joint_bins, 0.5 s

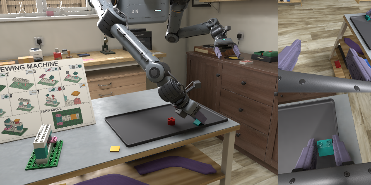R joints 71 12 -122 44 -14 44 -125, 592 -24 35, -5 71 -70, 100 7 0, 35. L joints -43 9 55 135 -66 -6 -146, 295 395 202, 82 -27 -51, -34 -94 -5, 94. Torso joints 656. Base. Camera 1356 -631 471, -86 39 -32, 42 91 -3

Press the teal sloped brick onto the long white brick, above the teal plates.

134 133 129 139 126 124 129 1 128 128 128 128 128 128 128 255 128 128 128 128
